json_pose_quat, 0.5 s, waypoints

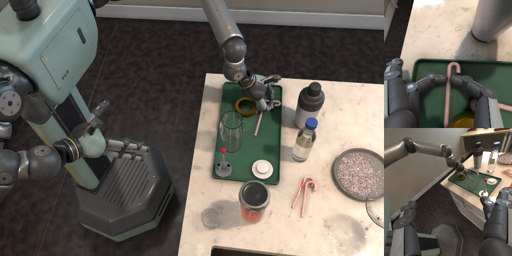R 385 -150 328, 27 85 -45, 88 -41 -24, 126, tips 0 -76 145, 23 100 132, 0 74 147, -23 100 132. L 693 290 10, 56 25 -79, 26 -96 -12, 2, tips 0 12 129, 23 -90 139, 0 -8 131, -23 -92 138. Camera 823 -532 1160, -27 45 -85, 91 40 -7
{"right": {"position": [0.385, -0.150, 0.328], "rotation": [0.366, -0.748, -0.404, -0.379], "gripper": 0.126, "thumb": [0.000, -0.076, 0.145], "index": [0.023, 0.100, 0.132], "middle": [0.000, 0.074, 0.147], "ring": [-0.023, 0.100, 0.132]}, "left": {"position": [0.693, 0.290, 0.010], "rotation": [0.097, -0.940, -0.108, -0.309], "gripper": 0.002, "thumb": [0.000, 0.012, 0.129], "index": [0.023, -0.090, 0.139], "middle": [0.000, -0.008, 0.131], "ring": [-0.023, -0.092, 0.138]}}

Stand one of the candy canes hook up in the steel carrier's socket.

{"right": {"position": [0.385, -0.149, 0.328], "rotation": [0.369, -0.751, -0.397, -0.378], "gripper": 0.102, "thumb": [0.000, -0.060, 0.145], "index": [0.023, 0.102, 0.129], "middle": [0.000, 0.058, 0.147], "ring": [-0.023, 0.102, 0.129]}, "left": {"position": [0.693, 0.289, 0.030], "rotation": [0.102, -0.939, -0.113, -0.310], "gripper": 0.000, "thumb": [0.000, 0.009, 0.127], "index": [0.023, -0.085, 0.142], "middle": [0.000, -0.002, 0.128]}}
